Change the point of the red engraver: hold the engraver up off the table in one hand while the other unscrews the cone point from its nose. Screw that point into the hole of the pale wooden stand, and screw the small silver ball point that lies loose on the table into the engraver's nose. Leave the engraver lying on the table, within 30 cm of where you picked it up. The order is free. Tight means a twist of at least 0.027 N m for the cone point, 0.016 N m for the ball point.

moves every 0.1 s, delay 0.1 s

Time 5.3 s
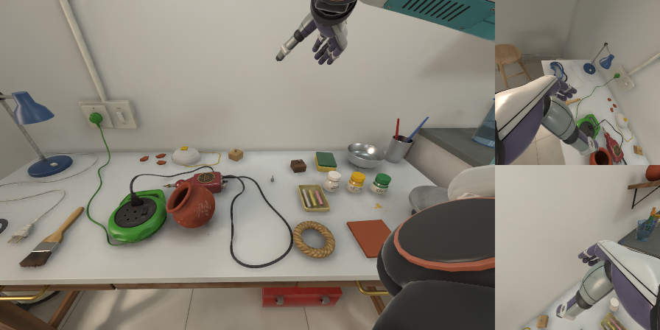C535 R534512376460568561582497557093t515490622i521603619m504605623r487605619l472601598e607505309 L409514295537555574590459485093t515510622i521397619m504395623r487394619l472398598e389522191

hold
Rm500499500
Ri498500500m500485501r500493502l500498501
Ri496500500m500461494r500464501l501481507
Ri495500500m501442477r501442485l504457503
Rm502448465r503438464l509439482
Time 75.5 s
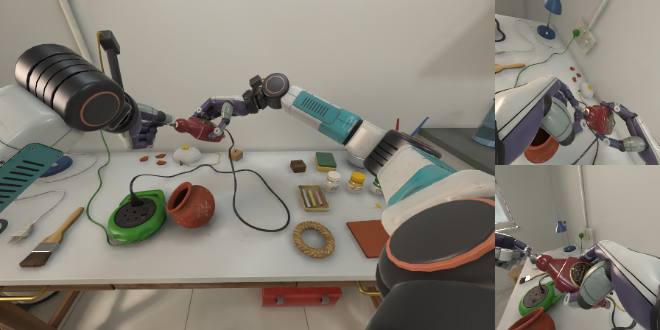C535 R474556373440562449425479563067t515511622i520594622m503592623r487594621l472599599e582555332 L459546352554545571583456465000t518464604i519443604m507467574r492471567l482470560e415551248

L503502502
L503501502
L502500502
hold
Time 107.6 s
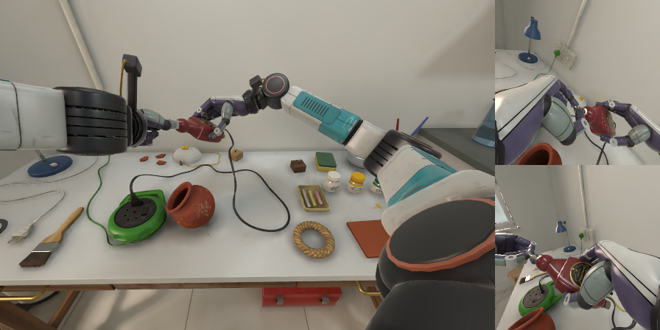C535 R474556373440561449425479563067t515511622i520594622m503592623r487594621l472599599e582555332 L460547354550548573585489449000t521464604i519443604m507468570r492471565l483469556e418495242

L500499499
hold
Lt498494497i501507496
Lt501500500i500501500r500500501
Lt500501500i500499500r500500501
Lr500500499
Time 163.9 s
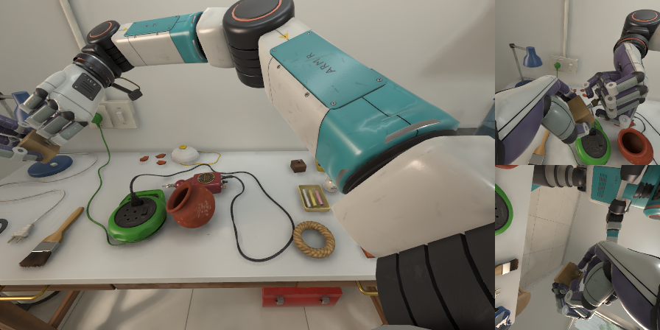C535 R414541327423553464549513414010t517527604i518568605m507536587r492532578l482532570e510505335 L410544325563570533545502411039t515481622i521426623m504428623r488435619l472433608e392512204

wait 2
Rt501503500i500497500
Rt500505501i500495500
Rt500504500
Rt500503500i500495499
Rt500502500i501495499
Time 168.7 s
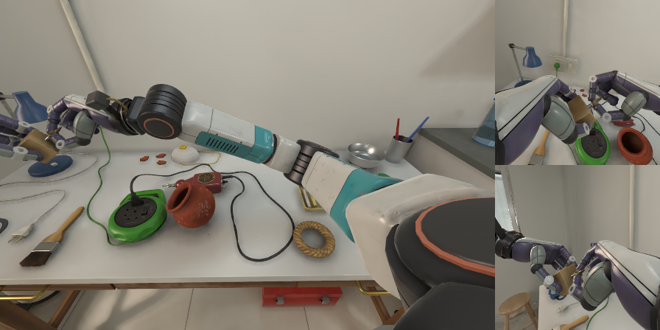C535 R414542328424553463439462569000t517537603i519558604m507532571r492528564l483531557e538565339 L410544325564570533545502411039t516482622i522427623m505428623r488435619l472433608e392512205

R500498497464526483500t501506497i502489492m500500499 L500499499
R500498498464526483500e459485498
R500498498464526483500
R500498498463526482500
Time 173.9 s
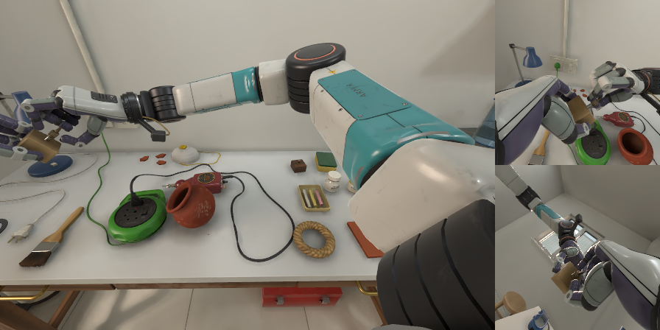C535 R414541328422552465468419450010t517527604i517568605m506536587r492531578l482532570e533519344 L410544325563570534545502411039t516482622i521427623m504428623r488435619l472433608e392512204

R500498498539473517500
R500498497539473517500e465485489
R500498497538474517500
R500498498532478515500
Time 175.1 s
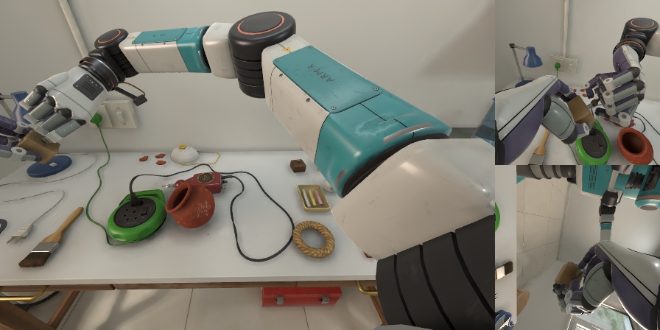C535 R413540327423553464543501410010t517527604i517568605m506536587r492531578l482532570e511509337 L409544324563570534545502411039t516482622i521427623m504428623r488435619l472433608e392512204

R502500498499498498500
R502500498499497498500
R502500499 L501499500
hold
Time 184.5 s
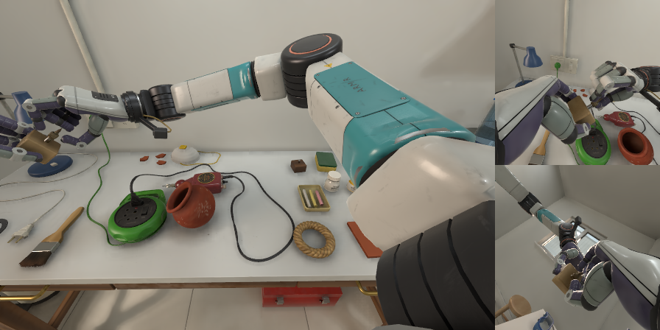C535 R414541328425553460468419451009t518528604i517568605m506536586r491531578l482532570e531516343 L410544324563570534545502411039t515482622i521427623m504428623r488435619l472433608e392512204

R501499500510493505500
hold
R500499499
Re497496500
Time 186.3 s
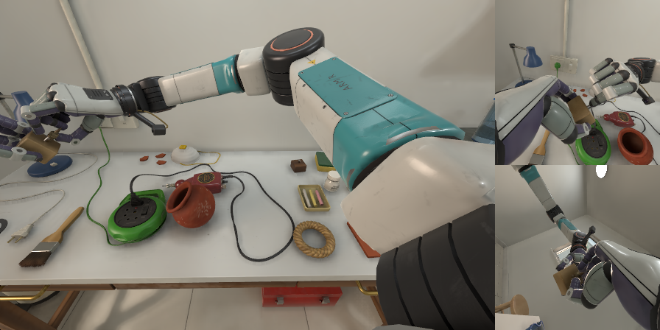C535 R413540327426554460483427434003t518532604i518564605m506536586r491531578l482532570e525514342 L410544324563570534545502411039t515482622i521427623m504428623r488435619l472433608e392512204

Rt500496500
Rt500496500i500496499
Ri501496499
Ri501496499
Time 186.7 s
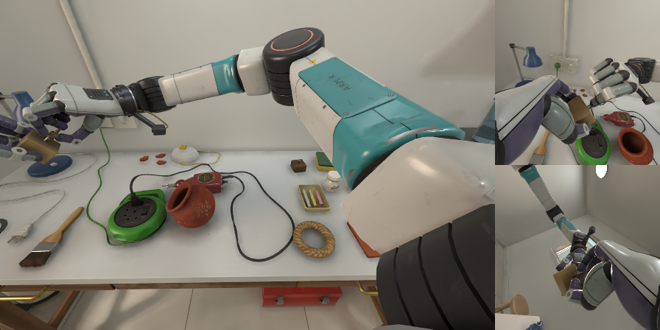C535 R413540327426554460483427434004t517529604i519558603m506536586r491531578l482532570e525514342 L410544324563570534545502411039t515482622i521427623m504428623r488435619l472433608e392512204

Ri501496499
Ri500496499
Rt500502500i500499500
Rt501506498i501497498m500499498r500499497l501500498
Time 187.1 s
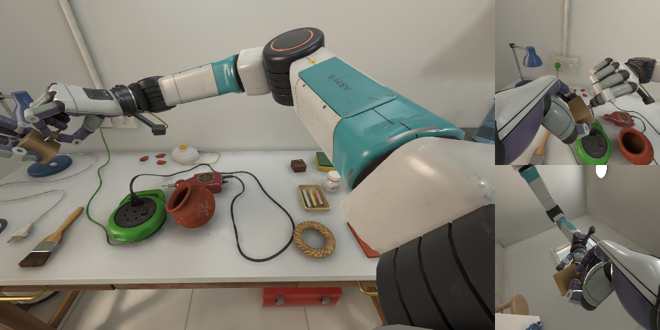C535 R413541327426554460482427434002t517528604i519555603m506536587r491531578l482532570e525514342 L410544324563570533545502411039t515482622i521427623m504428623r488435619l472433608e392512204

Rt501510496i502493495m500498496r500499496l501499496
R500500500t501511495i502491494m500498496l502499496 L500499500
R500500501i501491494m500498496r500499496l502499496 L500499501
Rt500508496i500489493m500498496r500499496l502500496
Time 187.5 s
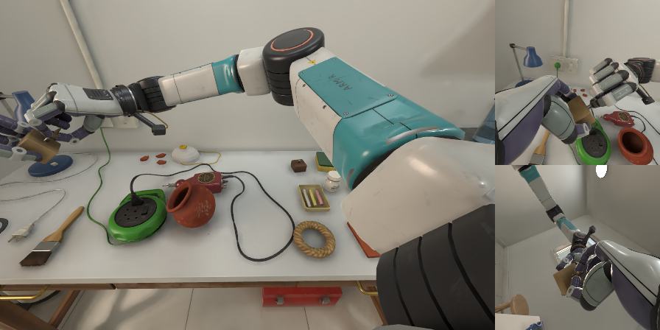C535 R413541327426554460482427434000t518534603i521555603m506534583r491531575l483531566e525514342 L410544324563570533545502411039t515482622i521427623m504428623r488435619l472433608e392512204

Rt500504498i502492496m500499496r500499496l501499496
Rt500502498i501493496m500499496r500499496l501499496
Ri501492495m500499496r500499496l500499496
Rt500504496i500490493m500499496r500499496
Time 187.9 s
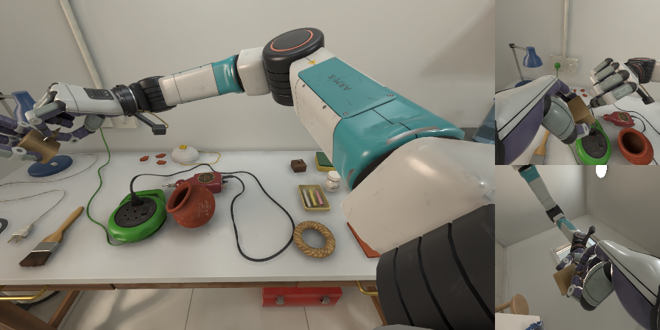C535 R413540327426554460482427434000t518535604i520556604m507533578r492529571l484530561e525515342 L409544325564570533545502411039t515482622i521427623m504428623r488435619l472433608e392512204

R500499498499500500500t500502498i502492495m500499496r500499496 Lt506462486
R500500498496502498500m500499496r500499496l500501499
R500500499492506496500t500503497i501491494m500500497r500500496
R500500500488509494500t501504496i501490493m500500497l500501499
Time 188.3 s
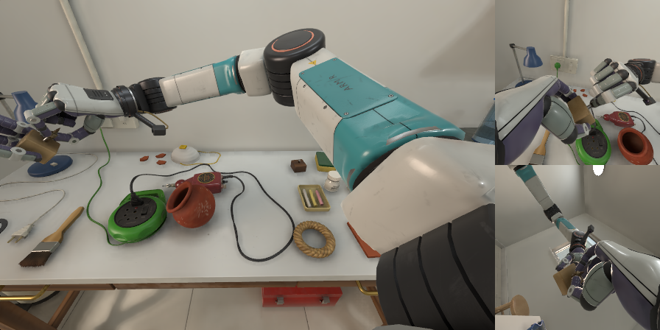C535 R413540327426553459479424438000t518535604i521556604m507531573r492528567l483530558e526515342 L409544324564570533545502411039t515482622i521427623m504428623r488435619l472433608e392512204

R501500500484511492500t501506496i501489493r500500497
R501500500483512491500i502489493m500501498r500500497
R500500500484512492500
R500500500487510493500
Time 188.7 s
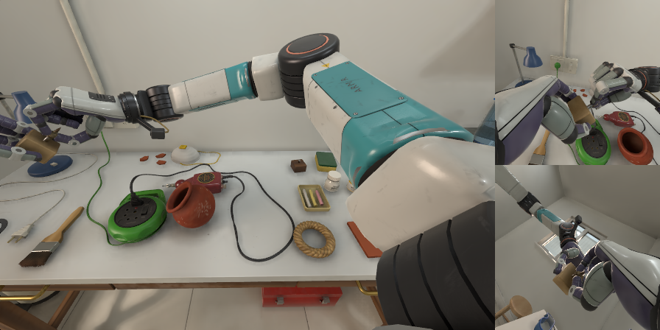C535 R413541327426553459461416462000t516536604i519555603m507532571r492528565l483531557e532516343 L409544324564570533545502411039t516482622i521427623m504428623r488435619l472433608e392512204

R500500500491507495500t503506495r500501498
R500499499t504508494i503488492
R500500499498501500500
hold
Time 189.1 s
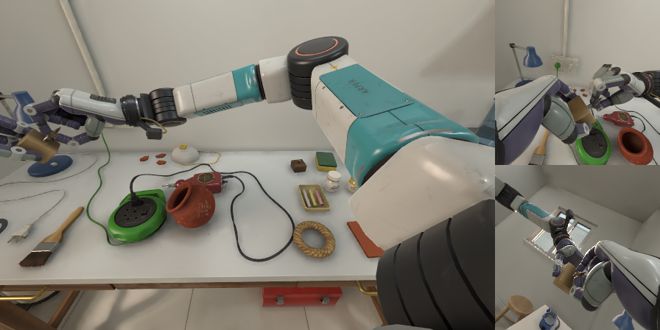C535 R413541327426553460453415475000t515536604i519555603m507533570r492529564l483531557e536517344 L409544324564570533545502411039t516482622i521427623m504429623r488435619l472433608e392512204

R500500499500500500500
R500499499501499500500
R500499499505497502500
R500499499509494505500t505506495i502489493
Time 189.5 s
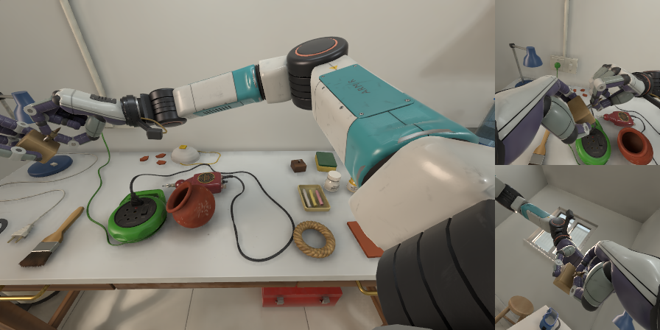C535 R413541327426553459454415473000t515536604i519555603m507533570r492529564l483531557e536517344 L409544324564570533545502411039t516482622i521427623m504429623r488435619l472433608e392512204

R500499499510493506500
R499500499509494505500i502490493e491495498
R500499499505496503500t503505495
R500499499
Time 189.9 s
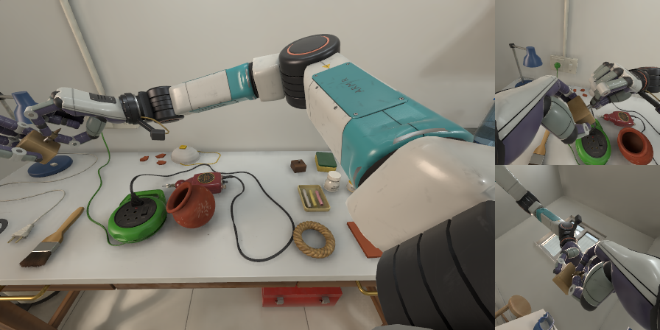C535 R413541327425553460464417458000t517536604i520556604m507533570r492529564l483531557e532516343 L409545325564570533545502411039t515482622i521427623m504428623r488435619l472433608e392513204

hold
hold
Rt502503498i501492496 L500499500
Rt500501499i500498499r500500499
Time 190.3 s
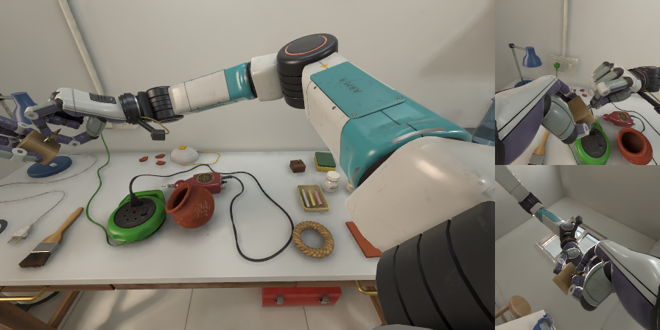C535 R413541327425553459464417458000t517536604i520556603m507533570r492529564l483531557e531516343 L409545325564570533545502411039t515482622i521427623m504428623r488435619l472433608e392513204

Rt500499500i500501500r500499500
Rr499500500
Rt501499500r500500499
Rt501499500i500501500r500501500
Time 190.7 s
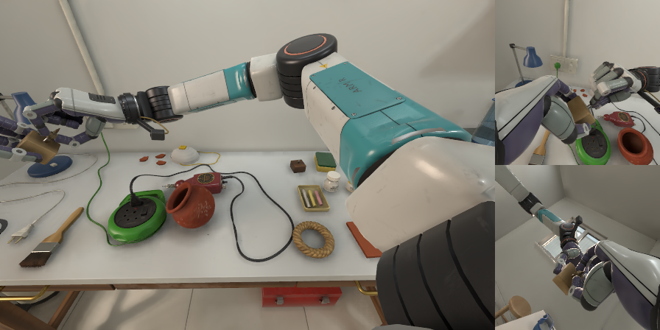C535 R413541327425553459464417458000t516535604i520558604m507533570r492529565l483531557e531516343 L409545325563570534545502411039t515482622i521427623m504428623r488435619l472433608e392513204

Rt501496501i500503500
Rt501492500i499509502m500501506r500500503l500500502
Rt500488500i498510501m500502511l500500509
Rt500492500m500502511r499501510l500500506
Rt500499499i498503500m500502510l500500506
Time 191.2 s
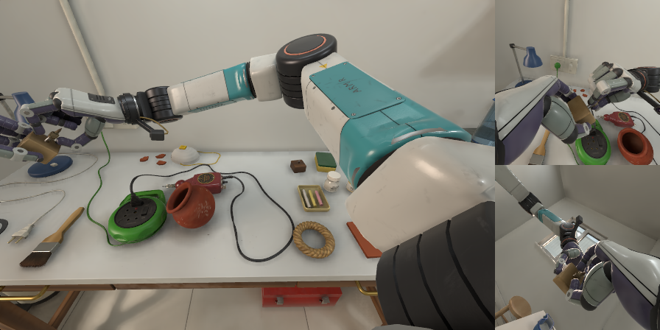C535 R413541327425553459464417458007t517527605i519565605m507533575r492529567l483531559e531516343 L409545325563570534545502411039t516482622i521427623m504429623r488435619l472433608e392513204

Rt500504499m500502506l500501506
R502499500502499501500m500502504r500502504l500502507
R502499500509495504500m500501502l500501503
R500499500517489509500r500501502l500501502 L500499499
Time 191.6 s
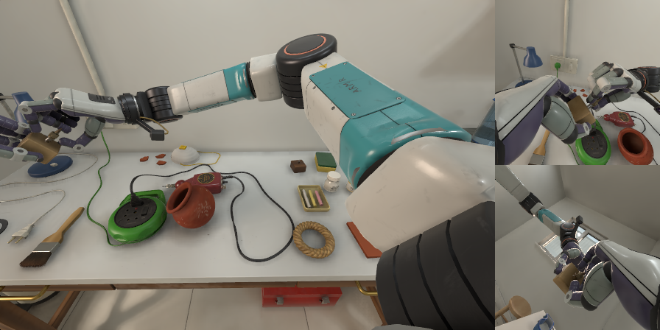C535 R413541327425553459465417456010t517527604i518568605m507536585r492530576l482531567e531516343 L410545325563570534545502411039t516482622i521427623m504429623r488435619l472433608e392512204

R499499498526481514500m500500501l500501502
R500499498531478516500
R500499499527481514500
R501498499519486510500l500500501
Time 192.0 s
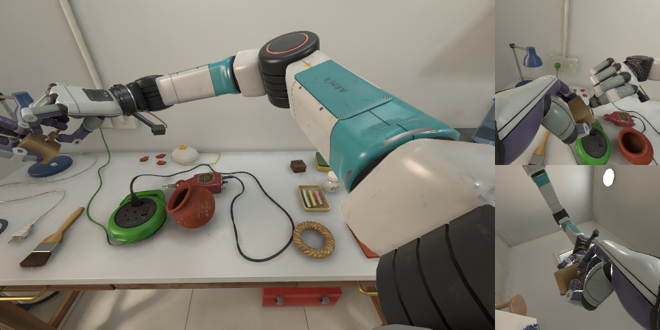C535 R413541327425553460494435424009t517528604i517568605m507536586r492532578l482532570e522515341 L409545325563570534545502411039t516482622i521427623m504429623r488435619l472433608e392513204

R500499499510493504500
R500499499503498501500
hold
hold
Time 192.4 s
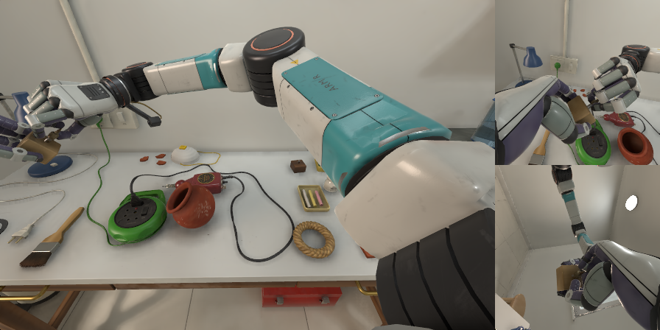C535 R413541327425553460510450414009t517528604i517568605m507536586r492532579l482532570e517514340 L409545325563570534545502411039t516482622i521427623m504429623r488435619l472433608e392513204

R501500500499498498500
R501499500499496497500 L501499499
R501499500499496497500
R501500500499497498500
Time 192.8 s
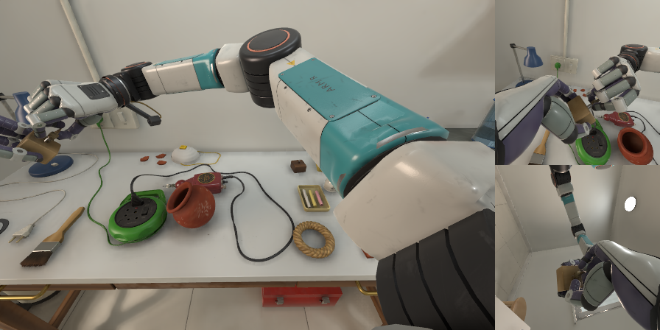C535 R413541327428554457512449415009t517528604i517568605m507536586r492532579l482532570e515515339 L409545325563570534545502411039t516482622i521427623m504429623r488435619l472433608e392513204

R501500501
hold
hold
hold
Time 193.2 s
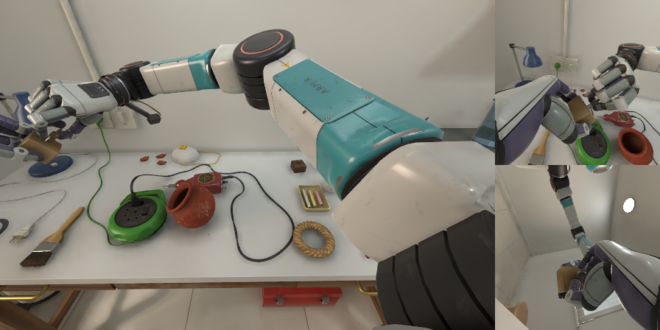C535 R414541327430555455513448416009t517528604i517568605m507536586r492532579l482532570e513515339 L410545325564570533545502411039t516482622i521427623m504429623r488435619l472433608e392513205

Rt500503500i500497499
Rt500505500i500495499
hold
Ri500496500
Ri500496500
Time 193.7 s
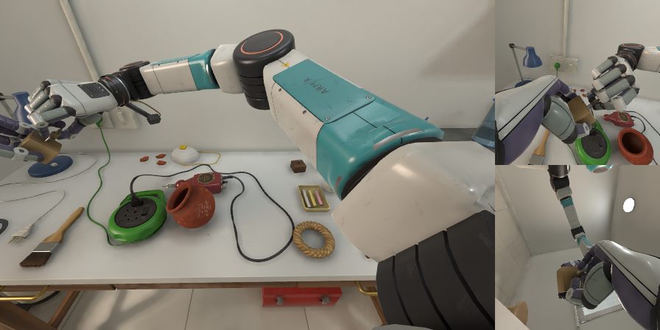C535 R414541327430555455513448416004t517532604i518564604m507536586r492532579l482532570e513515339 L410545325564570533545502411039t516482622i521427623m504429623r488435619l472433608e392513205

Rt500501500i500496499
Rt501502500i501495499
Rt501503500i501495499
Rt500499500i501496499
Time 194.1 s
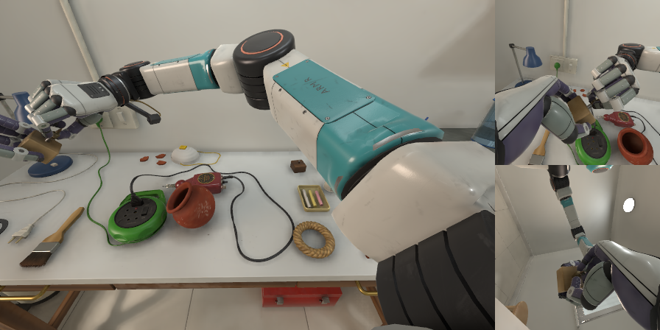C535 R414541327430555455513448416000t518534604i519558604m507536586r492532579l482532570e513515339 L410545325564570533545502411039t516482622i521427623m504429623r488435619l472433608e392513205

Rt500499500i500499500
Rt500504498i500496498m500500499r500499498l500500499
Rt501510495i501493495m500498496r500499496l501499496
Rt501513493i502490493
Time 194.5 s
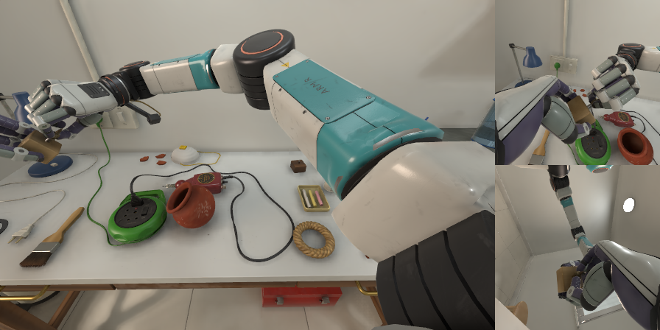C535 R414541327430555455513448416000t518534604i519557604m507536586r492531578l482532570e513515339 L410545325564570533545502411039t516482622i521427623m504429623r488435619l472433608e392513205

Rt501511494m500498496r500499496l502499496
Rt501512494i502489493m500498496r500499496l502500496
Rm500498496r500499496l501500496
Rm500499496r500499496l501499496
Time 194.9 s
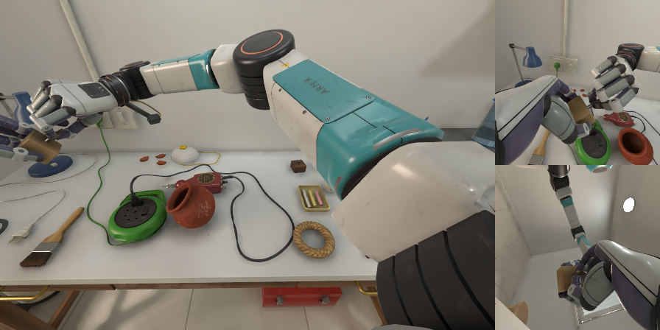C535 R414541327430555455513448416000t518536604i521557603m507533581r492530573l484531564e513515339 L410545325563570533545502411039t516482622i521427623m504429623r488435619l472433608e392513205

Rm500499496r500499496l500499496
Rm500499496r500499496l500500496
R500500498498501498500m500499496r500499496
R500500498494504496500m500499496r500499496l500500498e504497501
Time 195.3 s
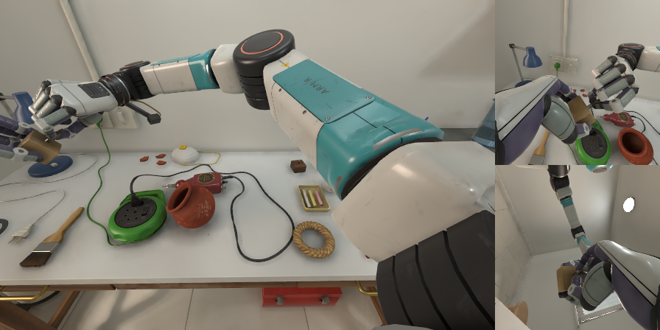C535 R414541327430555455513447416000t518536604i521557604m507532576r492529569l483531559e513515339 L410545325563570533545502411039t516482622i521427623m504429623r488435619l472433608e392513205

R500500498490507494500t501511493m500500497r500500496l500500498
R500500499486511491500
R501499500483513490500t502511493m500501498r500500497
R501499499482513490500
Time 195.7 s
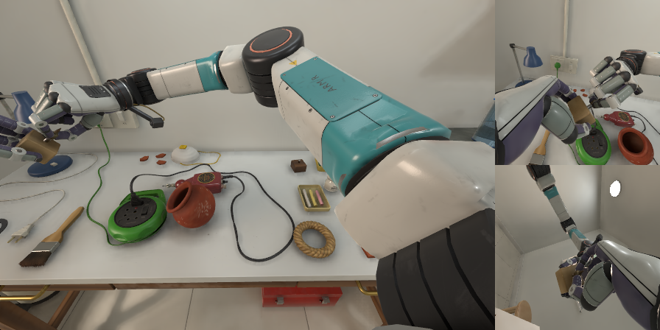C535 R413541327430556455495433426000t516537604i521557604m507532572r492528565l483531557e517514340 L409544324563570533545502411039t516482622i521427623m504429623r488435619l472433608e392512204

R501500499482513489500
R500500500483514489500t504511493m500500498r500501498
R500499500483514489500
R501500499482514489500
